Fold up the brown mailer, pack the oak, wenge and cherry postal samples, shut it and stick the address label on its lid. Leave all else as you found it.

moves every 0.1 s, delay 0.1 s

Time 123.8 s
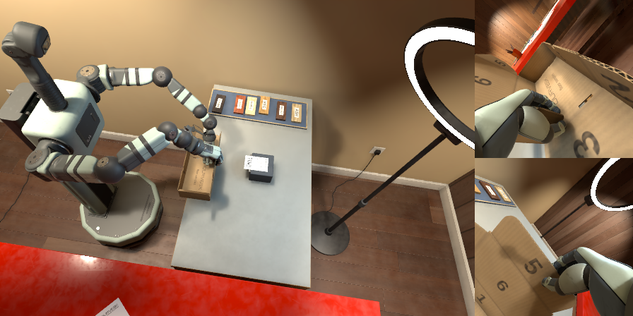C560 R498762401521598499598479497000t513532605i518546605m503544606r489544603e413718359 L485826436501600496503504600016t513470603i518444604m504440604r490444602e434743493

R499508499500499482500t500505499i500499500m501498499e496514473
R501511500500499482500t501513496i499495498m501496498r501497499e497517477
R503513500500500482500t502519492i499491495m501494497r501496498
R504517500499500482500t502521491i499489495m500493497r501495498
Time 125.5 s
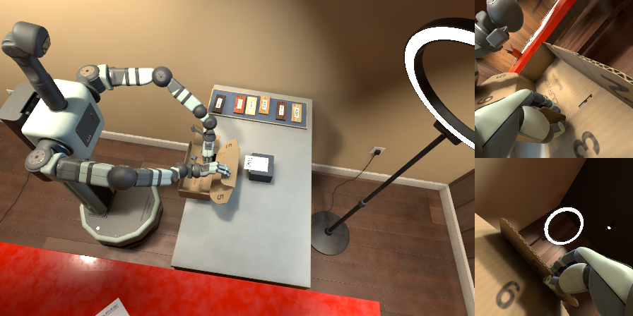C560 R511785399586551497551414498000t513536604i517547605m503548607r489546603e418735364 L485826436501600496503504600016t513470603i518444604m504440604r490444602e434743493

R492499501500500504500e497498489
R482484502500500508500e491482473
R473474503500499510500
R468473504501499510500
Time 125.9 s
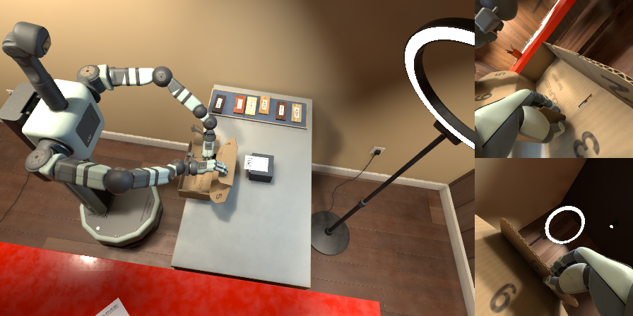C560 R504778400582557497557418498000t513536604i517547605m504548607r489546603e415729355 L485826436501600496503504600016t513470603i518444604m504439604r490444602e434742493

R466478504500499508500
R466481504500499507500
R474486503t501510496i500495498m500495498r500498499
R487494502500500503500t500501500i500501500m500501500r500501500
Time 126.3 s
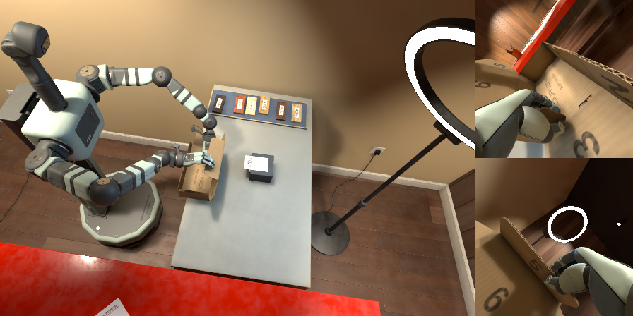C560 R492770401577564498564423498000t513535604i517546605m504546606r489545603e410726346 L485826436501600496503504600016t513470603i518444604m504439604r490444602e434743493

Rt500500499m500502500
Rt500500499i500501500m500502500r500502500
Rt500500499i500501500m500502500r500502500
Rt500499500i500502500r500502500
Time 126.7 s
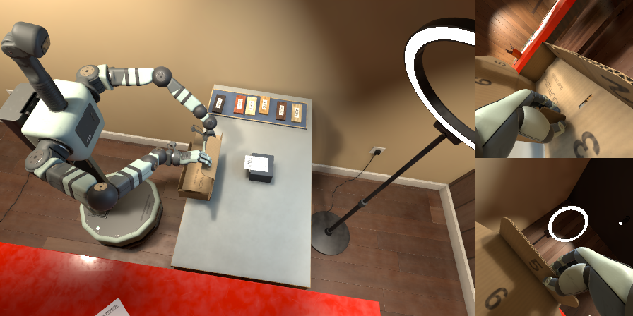C560 R490769402576565497565424498003t513534604i517548605m503549606r489547603e408727342 L485826436501600496503504600016t513470603i518444604m504440604r490444602e434743493

Rt500495500i500505500m500505500r500505500
Rt500491501i500509500m500507500r500508499
Rt500490501i500508500m500507499r500508499
Rm500504499
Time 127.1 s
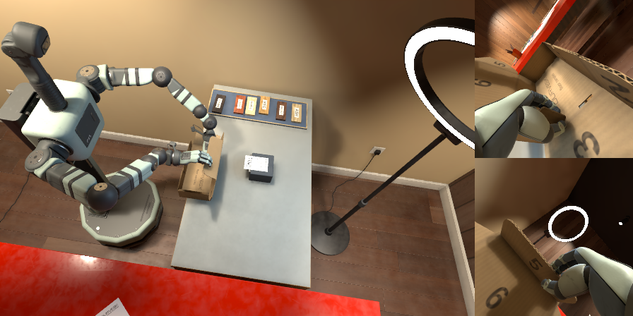C560 R490769402576565498565424498015t512528604i518556605m503555606r489554602e408728342 L485826436501600496503504600016t513470603i518444604m504440604r490444602e434743493

Ri500501500m500501499
Ri500499500
R495494500500500501500t500497500i500501500m500502500r500502500
R484483501500500504500t500494500i500505500m500505500r501506500
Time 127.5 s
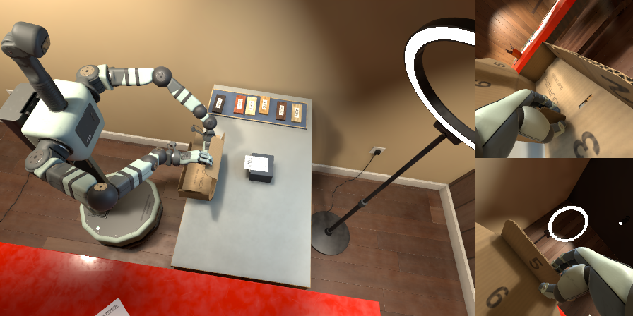C560 R489768402576565498565424498023t512522605i518558605m503558605r489558602e408728341 L485826436501600496503504600016t513470603i518444604m504440604r490444602e434743493

R477479494503500506500t500497500i500502500m500502500r501502500
R478485478511500507500t500496500i500503500m500503500r500504500e481530467
R482495464517501508500t500494500i500505500m500506500r500506500e472523465
R485503456521501509500t500491500i500509500m500509500r500509500
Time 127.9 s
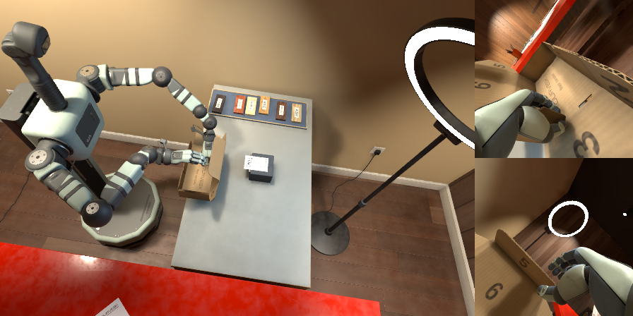C560 R480763396570571505572431491032t512518605i518562605m503561605r490562602e403738332 L485826436501600496503504600016t513470603i518444604m504439604r490444602e434743493

R489510453522500511500t500489500i500511500m500511500r500510500
R492514456521497513500t500488500i500511500m500511500r500511500
R495518463519493515500t500488500i500511500m500511500r500511500
R498521469518490517500t500489500i500511500m500511500r500510500
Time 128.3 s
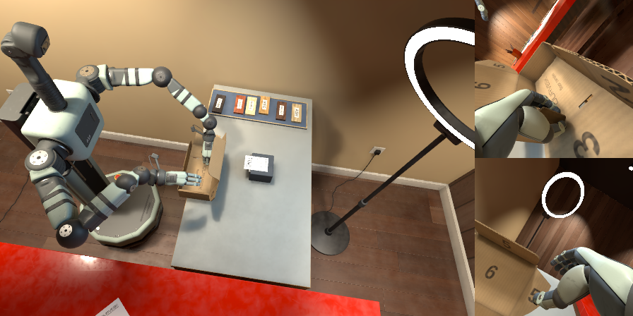C560 R475768377554578533584453474062t512503605i518577605m503577606r490577602e382743314 L485826436501600496503504600016t513470603i518444604m504440604r490444602e434743493

R501523472517487519500t501489499i500509500m500511500r500511500
R503525474517486519500t501491498i500507499m500510500
R503526473517485519500i500504499r500506500
R504526473517485520500t500497499
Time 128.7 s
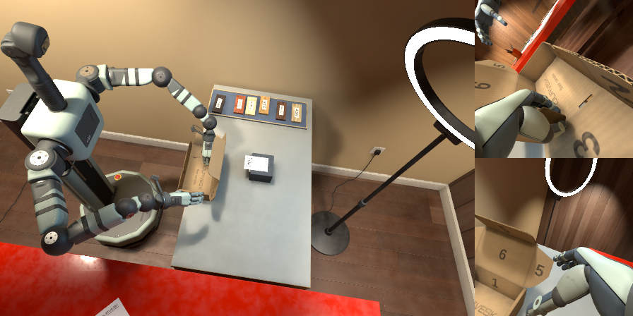C560 R474779365524576560597483483081t513491603i518587605m503589606r489588602e376745311 L485826436501600496503504600016t513470603i518444604m504440604r490444602e434743493

R504521477515488517500
R502512489508493509500
hold
hold
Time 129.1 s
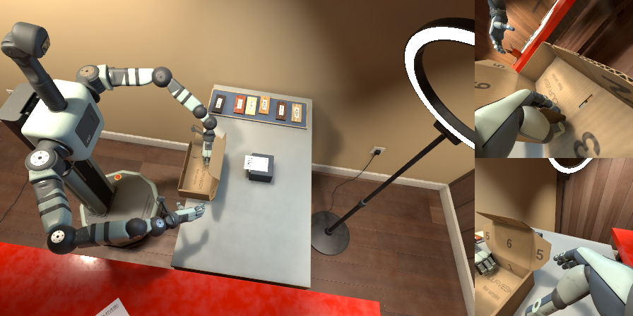C560 R474784359505570572600500494081t513490603i518589604m503590606r489590602e379745312 L485826436501600496503504600016t513470603i518444604m504440604r490444602e434742493

R501500501500500500500
hold
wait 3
R501500502
hold
